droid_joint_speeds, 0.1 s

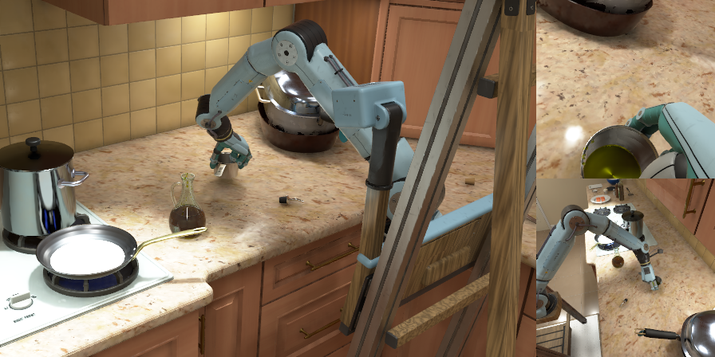R joints -21 42 -12 95 142 -50 -31, 861 -39 972, 34 2 -94, -22 -97 -10, 70, tips 15 4 124, 24 89 125, 6 89 125, -10 43 56, -22 41 51. Torso joints 664. Camera -617 1159 1810, 67 -62 -42, -66 -75 6

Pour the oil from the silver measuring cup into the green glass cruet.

[0.02, 0.09, 0.00, 0.00, -0.03, 0.09, 0.08, 0.43, 0.000, 0.000, 0.000, 0.000, 0.000, 0.000, 0.000, 0.000, 0.000, 0.000, 0.000, 0.000, 0.000, 0.000, 0.000, 0.000]
